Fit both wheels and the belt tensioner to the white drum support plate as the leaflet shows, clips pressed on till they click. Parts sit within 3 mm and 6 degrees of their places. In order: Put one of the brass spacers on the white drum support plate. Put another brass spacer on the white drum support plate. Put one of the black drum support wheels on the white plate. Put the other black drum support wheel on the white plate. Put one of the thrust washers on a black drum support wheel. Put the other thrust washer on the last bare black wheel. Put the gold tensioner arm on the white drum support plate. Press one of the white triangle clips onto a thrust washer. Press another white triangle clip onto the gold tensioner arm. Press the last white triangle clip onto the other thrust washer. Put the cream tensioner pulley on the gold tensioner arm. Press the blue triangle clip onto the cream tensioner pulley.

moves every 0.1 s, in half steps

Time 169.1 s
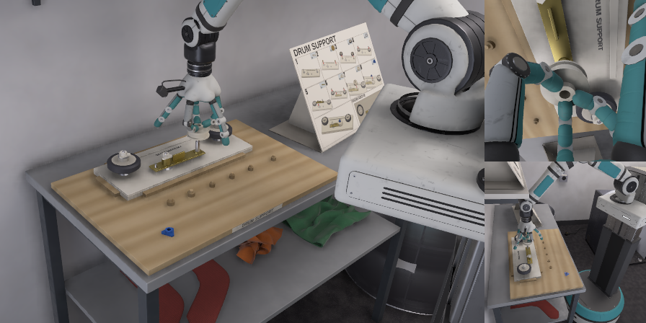C530 R483661567501600500540500592018t500482632i600468640m510513632r490514632l411471645e533526514

hold
R502500496
R502502496
R502506496
R501508498
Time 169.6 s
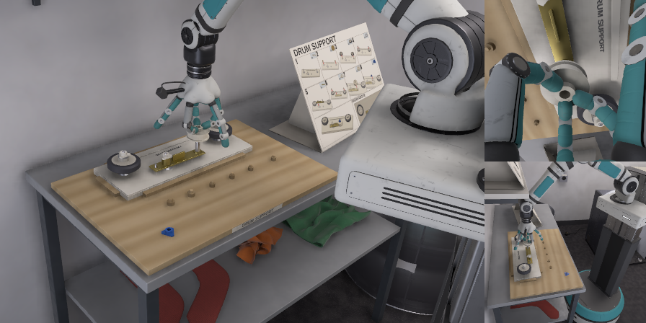C530 R483662566501600500540500592018t500482632i600468640m510513632r490514632l411471645e532527514

R501508498
R503508499
R503508499
R503508499
R501508498
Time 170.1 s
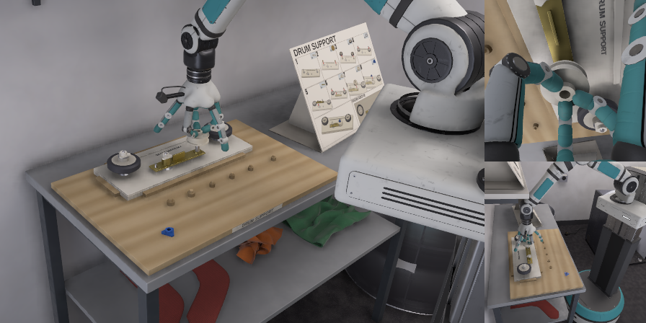C530 R483665566501600500540500592018t500482632i600468640m510513632r490514632l411471645e532528515

R501510498
R503510499
R503508499
R500508500
R500508500
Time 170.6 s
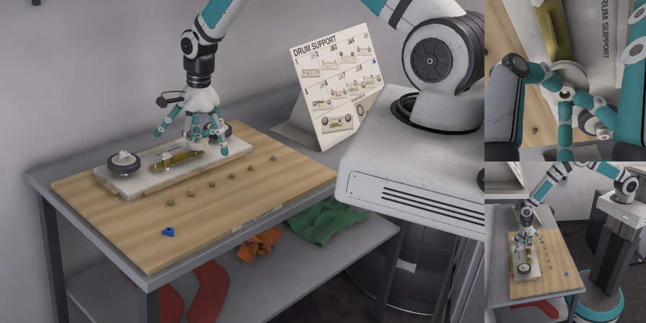C530 R483668566501600499540500592018t500482632i600468640m510513632r490514632l411471645e531531516

R501508498
R503508499
R503510499
R503508499
R501508498
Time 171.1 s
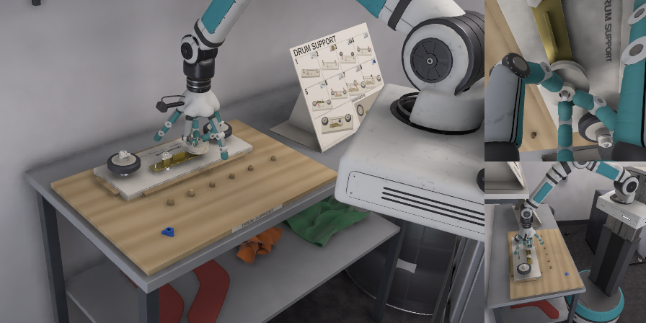C530 R483671566501600500540500592018t500482632i600468640m510513632r490514632l411471645e530533516

R501508498
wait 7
Rt500502499m499499499r501498499
Rt500501500m500499500r500499500
Rt500499500m500501500r500501500
Rm500501500r499501500
Rt500499499m501501499
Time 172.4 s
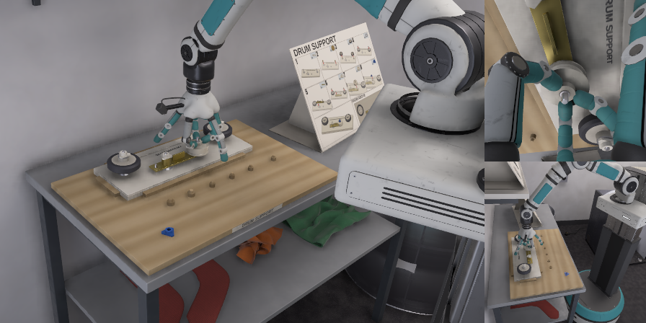C530 R483672566501600500540500592021t500481632i600468640m511515632r489515633l411471645e530534517

Rt500498500i501500499m501501500r499501500l498500499
Rt500495500m503504500r497504500
Rt500496500r496505499
Rt500498500r498503500
Ri503499498l495498497
Ri506498495l490496495
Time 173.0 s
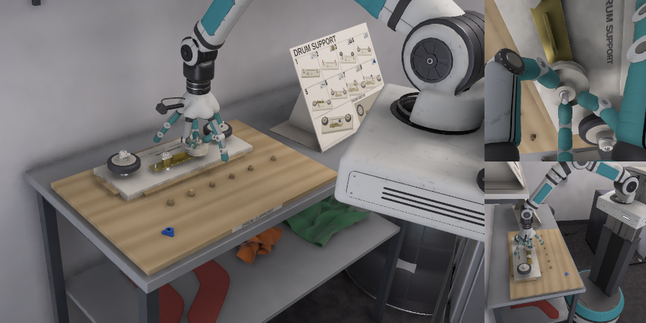C530 R483672566501600500540500592031t500476632i601467639m514518632r486519632l408471643e530534517

R501496498
R501492498l493498496
R503486499i504498497l494498495
R503476497i505498496l492497493
R501466492502500501500i504499496l491497493
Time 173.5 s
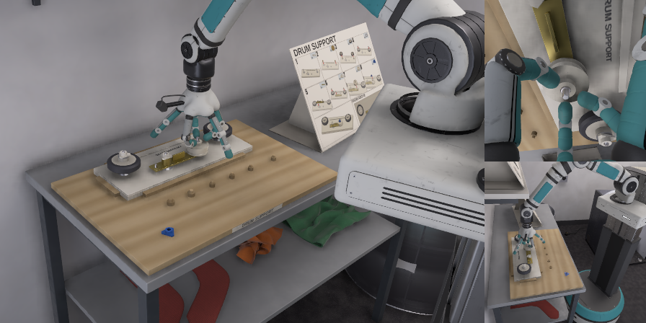C530 R483669566501600500540500592031t500476632i610464632m514518632r486519632l395466635e531532516

R500464474506500507500m500501500
R502472444512498514500i504499496l496499497
R501480418516498518500i502499498
R500486400519498521500l499500499
R499492391518498525500i502499498
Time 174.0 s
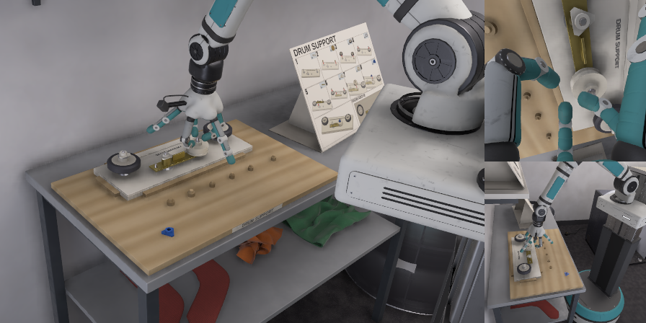C530 R483663550488599511539494592031t500476632i608465633m514519632r486519632l388464630e533516506

R500494389515498526500
R502496390511498524500i504499496
R501498392509496524500
R500500389507496525500
R496500387504496526500i502499498
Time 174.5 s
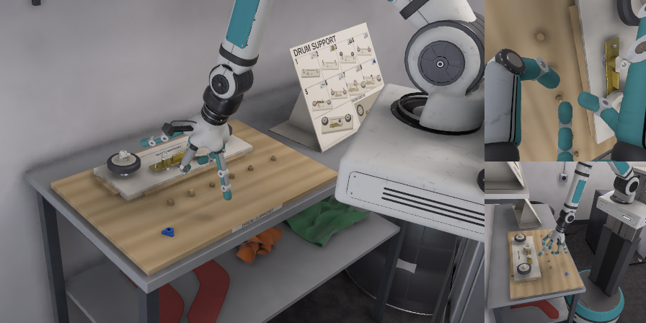C530 R482662521466592521539493592031t500476632i608465633m514519632r486519632l388464629e530508491

R499500391500496524500
R500500393498496521500
R502500400495494517500
R500502413494494515500i504499496
R501502431493496510500
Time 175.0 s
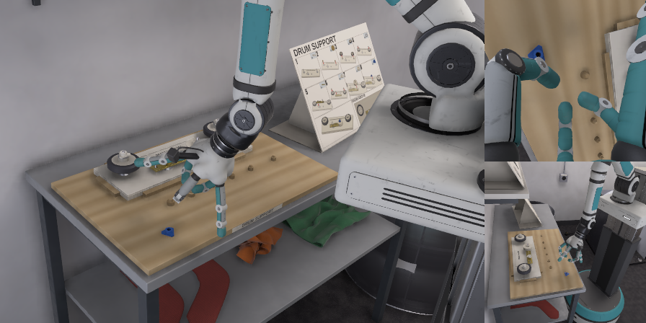C530 R481662493449584518535501593031t500476632i608465634m514519632r486519632l388464629e524508478

R501500448493496506500
R502498470494498504500
R502498490
R503500499
hold
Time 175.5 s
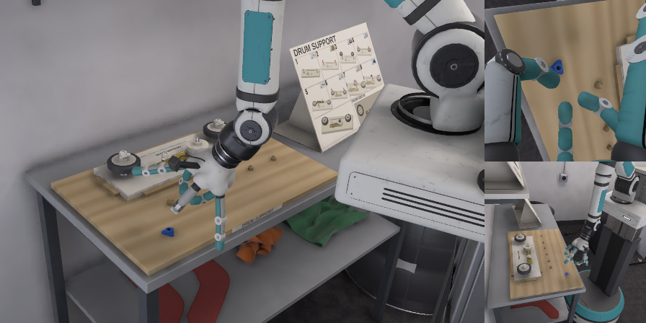C530 R481662485447583514534506594031t500476632i608465634m514519632r486519632l388464629e522509474

hold
hold
hold
R503498503
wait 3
R497506503499500493500
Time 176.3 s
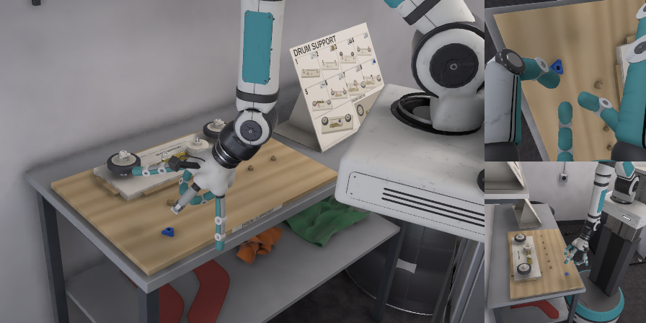C530 R481663485447583514534506594031t500476632i608465634m514519632r486519632l388464629e522509475

R491514505496500483500
R487524505493500475500
R486530507492500468500
R483534508489500465500
R483536508489500465500
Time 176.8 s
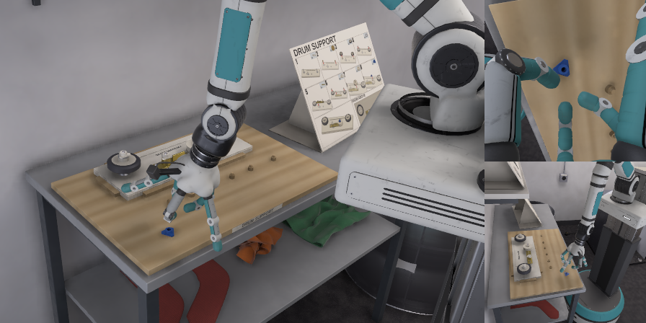C530 R477670486468594509535503594031t500476632i608465634m514519632r486519632l388464629e520512475

R483538508491500466500
R486538507491500466500
R489536504491500470500
R492534503493500475500
R497530503496500485500
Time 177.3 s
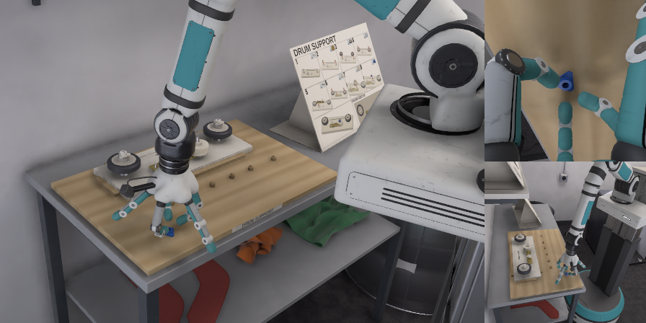C530 R474681488497600501536500593031t500476632i608465634m514519632r486519632l388464629e512523477

R499524502499500493500
R502512501499500497500
Ri504499497
R504500502t500499501i504498496
hold
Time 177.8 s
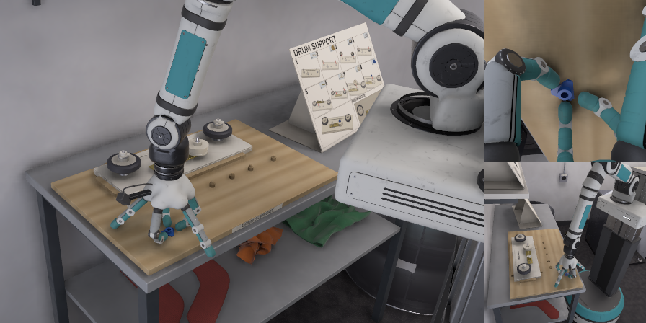C530 R474684488500600500536500593031t500477632i610464632m514519632r486519632l388464629e511527478

Rt500501501i503499497m500499501r501499501
Rt500504501m498496501r502496501
Ri501500499r503496500
Rt500505500m497496500r503496500
Rt500505500m497496500r503496500
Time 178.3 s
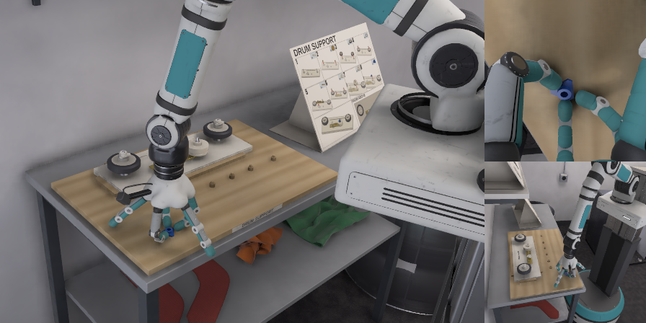C530 R474684488500600500536500593023t500480633i613463629m512516633r489515633l388464629e511527478

Rt500505500m497496500r503496500
Rt500505500m497496500r503496500
Rt500502498i499500501m499498498r502498498
Rt500503496i496501504m497497496r503497496l504501504
Rt500505495i494502505m496495495r504495495l506502505
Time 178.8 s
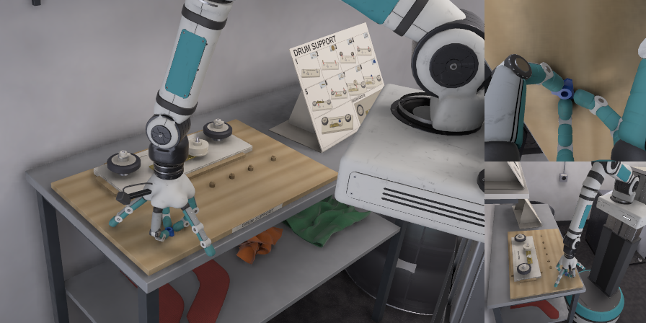C530 R474684488500600500536500593019t500483633i612463630m511515633r490514633l388464630e511527478

Ri494502505l506502505
Ri494502505r504496496l506502505
Ri494502505l506502505
Rl506502505
Ri494502505l506502504
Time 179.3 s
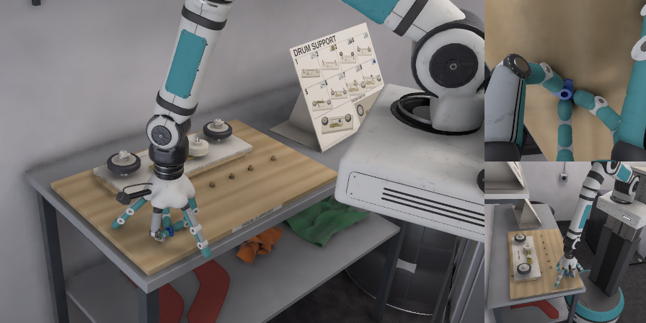C530 R474684488500600500536500593019t500483632i607465634m511515633r489514633l398467638e511527478

R504500500
R504488500
R503474503500498500500i493502505l504501502
R504466517500492500500l505501503
R507464534500486500500
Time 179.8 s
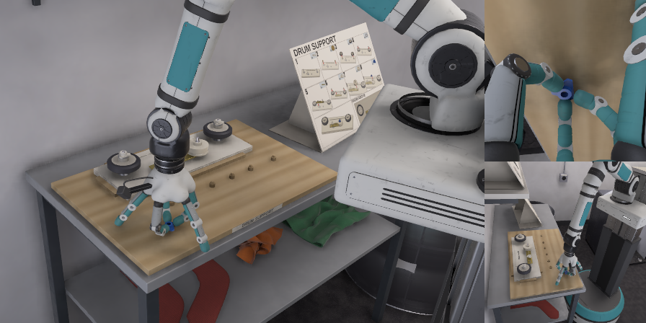C530 R474680489500600500533500594019t500483632i600467640m511515633r489514633l404469642e513523478

R510468557498478499500i497501502l504501502
R510472574498470499500i496501502m496496496l502501501
R510474583500466500500
R513476586503464499500t500505497i497501502l501501500
R512476588503464499500i496502502
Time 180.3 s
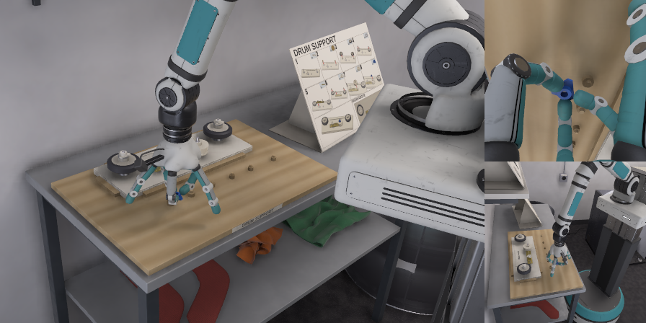C530 R476672508500600500506500600019t500483632i596469642m511515633r489514633l408470644e519519489

R512478588500466500500l502501501
R512480588500466500500
R512480588500464500500i497501501l502500501
R512482588500464500500
R512482588500464500500
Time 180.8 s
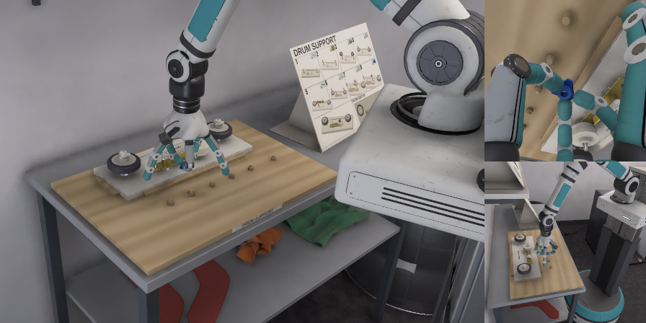C530 R479667532500600499473501596019t500483633i590471645m511515633r489514633l411471645e525520500

R513484586502464501500
R513484586502464501500
R513488586501466498500
R510490583501468498500
R509494571502470501500
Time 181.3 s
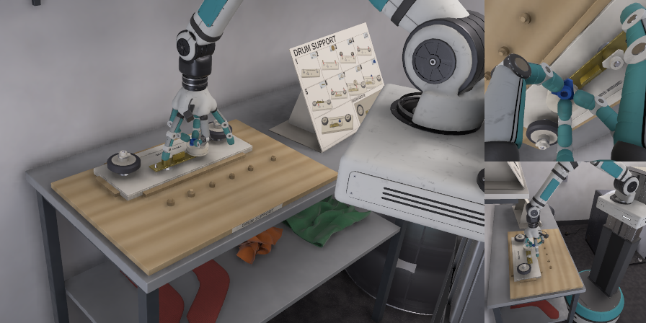C530 R481664556500600500443501582019t500483633i589471645m511515633r489514633l411471645e530524510

R510498559502476501500
R507504544502482501500
R505510528500486500500
R503508514
hold
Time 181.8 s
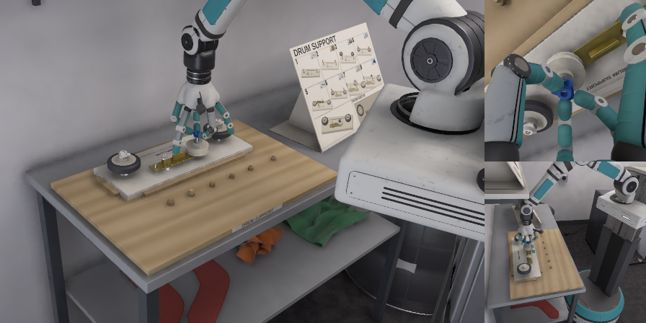C530 R483665567500600500431500572019t500483633i589471645m511515633r489514633l411471645e532529515

R503498499
hold
Rm496496497r506496496
R501498498
R500498496
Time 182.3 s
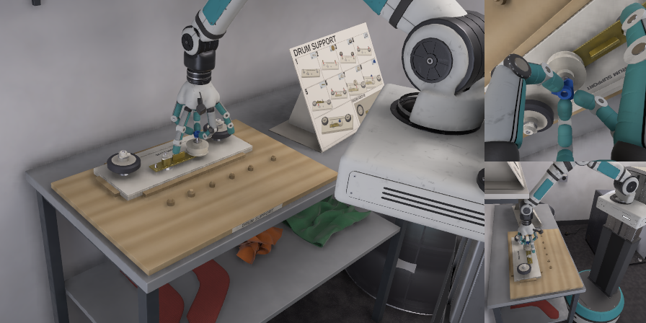C530 R483665567500600500431500573019t500483633i589471645m511515633r489514633l411471645e532529515

hold
hold
hold
R503500499t500508494i503499499m493493494r508493493l497499498
R503502499501500498500t500514490m490489490r511489489
R503504499t500515488i501499500m490488488r512488487l498500499
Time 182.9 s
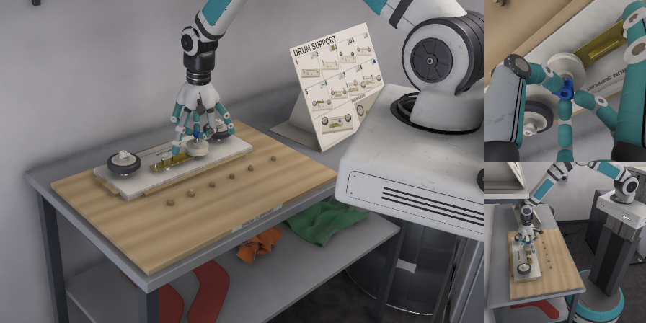C530 R483666566501600500431500573019t500483633i592470644m511515633r489514633l409470644e531529515

R501506498501498498500i498500501l501500500
R503508499l502501501
R503508499
R503508499
R501508498
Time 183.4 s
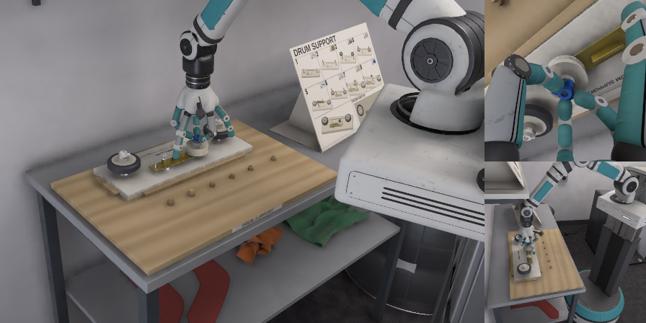C530 R483668566502600500431501572019t500484633i590470645m511515633r489514633l410471645e531531516

R501506498
hold
hold
R503506499
R503510499
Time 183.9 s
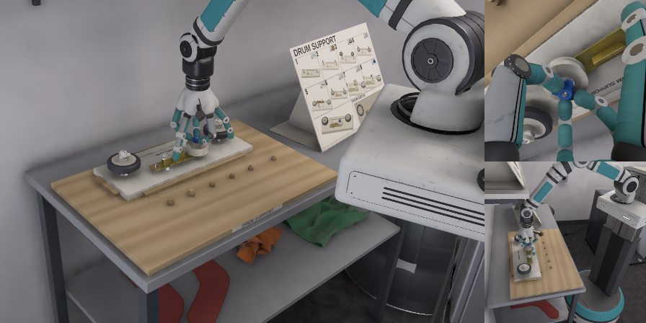C530 R483669566501600501431501572019t500484632i590470645m511515633r489514633l410471645e530532516

R503514499
R503516499
R503518497
R502518496i499501500m490487488r510487488
hold
R502516496
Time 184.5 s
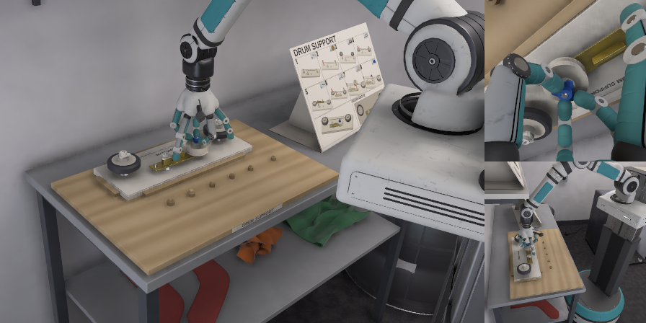C530 R483670566501600501430500572019t500483631i589471645m511515632r489514632l410471645e530533516

R503510497
R503502497
R503498497
R502496496
hold
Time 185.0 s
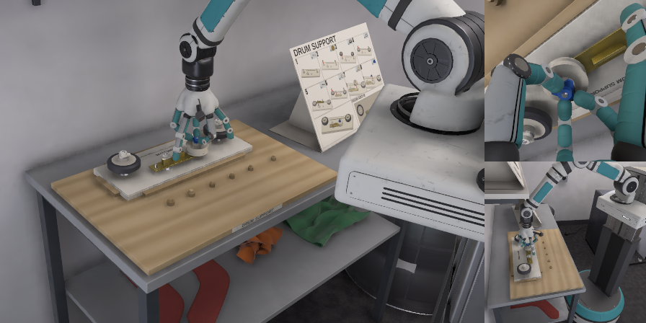C530 R483669566502600500430501572019t500484632i589471645m511515633r489514633l410471645e530532516

R503498499
R503500499
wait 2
Rt500508494m495493495r505493495
Rt500500499m500499500r500499500
Rt500499500m500501500r500501500
Rm501501500r499501500
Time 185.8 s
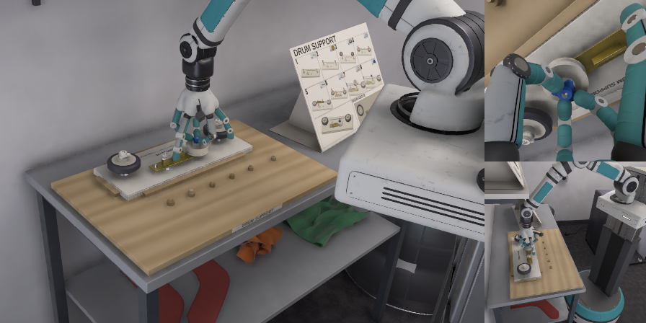C530 R483670566502600500431501572020t500483632i589471645m511515633r489514633l410471645e530532516

Rt500498501m501502500r499502500
Rt500498500
Rt500494500i507498497m503504500r497504500l493498497
Rt500493500i515495491m504505500r496506500l485495492
Rt500494501i515495490m503504500r497505500l485495490
Ri512496491l487495490
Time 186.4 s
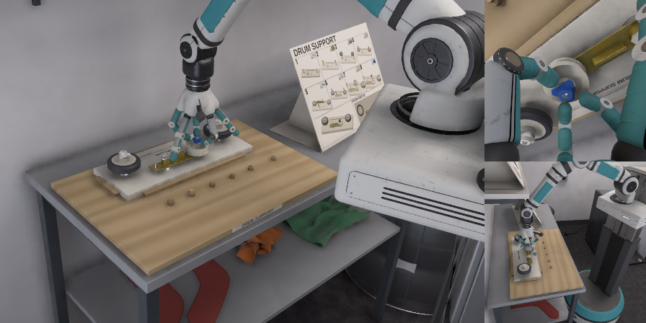C530 R483670566502600500431501572035t500475632i603467637m515521633r485520633l396466637e530532516

Ri510496492l492497493
Ri508497494l491497492
R501494498i504499497
R501488498i502499498
R507476494505500504500
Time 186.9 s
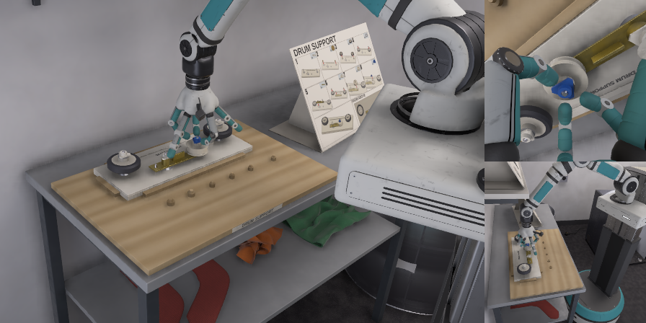C530 R483668566501600501431500572036t500474633i612464630m515521633r484521633l388463630e530531516

R515464485512500514500l499500499
R524452475521500522500
R532444466529500530500
R536442461533500534500
R539442460533500534500l498499498
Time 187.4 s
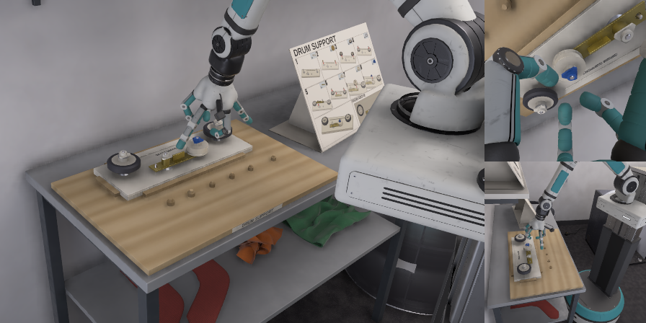C530 R489655559477594524435467568036t500474633i613463629m515521633r484521633l389464631e540511507

R536444461534500532500
R531454470529500528500
R523466477522500520500
R512482488510500511500
R504492495
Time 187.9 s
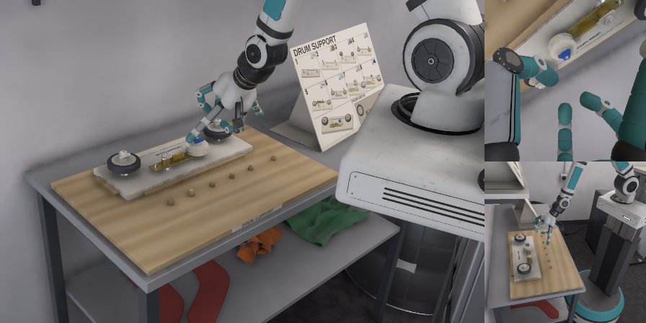C530 R495645553460582541443443559036t500474633i613463629m515521633r484521633l387463629e547500499

hold
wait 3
R502500501
R504500502
hold
hold
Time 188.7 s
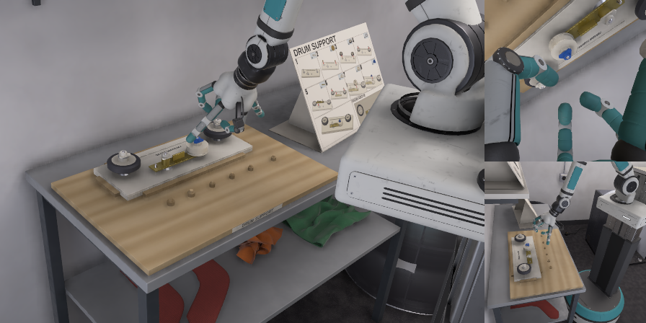C530 R495645554460582541443443559036t500474633i613463629m515521633r484521633l387463629e547500500

hold
hold
hold
hold
hold
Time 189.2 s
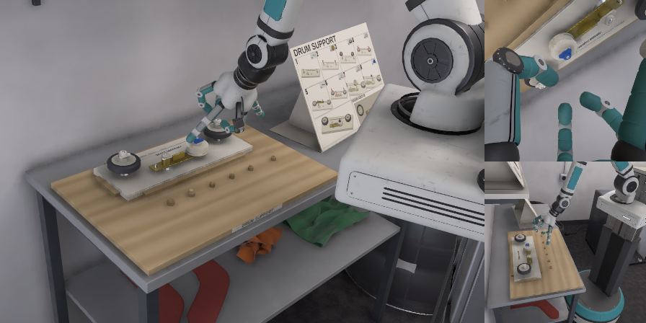C530 R495645554460582541443443559036t500474633i613463629m515521633r484521633l387463629e547500500

hold
hold
hold
hold
hold
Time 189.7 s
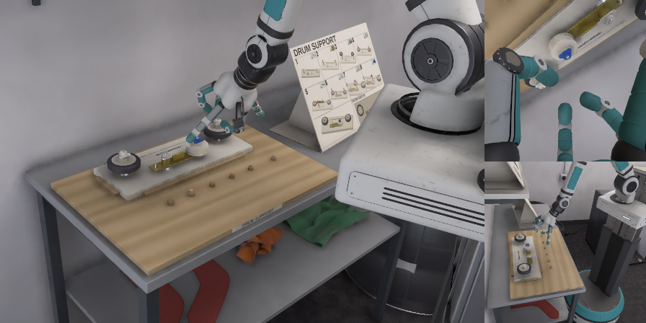C530 R495645554460582541443443559036t500474633i613463629m515521633r484521633l387463629e547500500

done
